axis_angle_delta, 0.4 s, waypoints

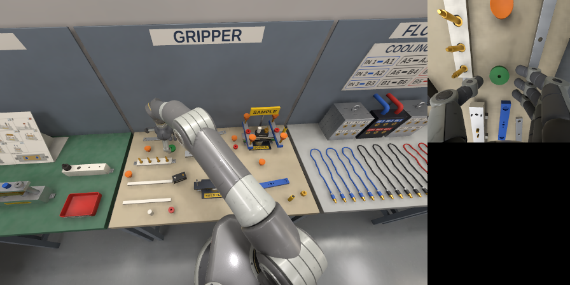R 556 528 904, 0 0 -100, 97 24 0, 66, tips 0 -45 176, 30 43 178, 0 44 178, -30 43 178. Base. Camera 13 169 1726, 59 10 -80, 17 -99 0

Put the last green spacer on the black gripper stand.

position: 0.3 -0.2 -3.0; gripper: 6.7; thumb: 0.0 0.0 0.0; index: 0.0 0.0 0.0; middle: 0.0 0.0 0.0; ring: 0.0 0.0 0.0
base: 0.0 0.0 0.0
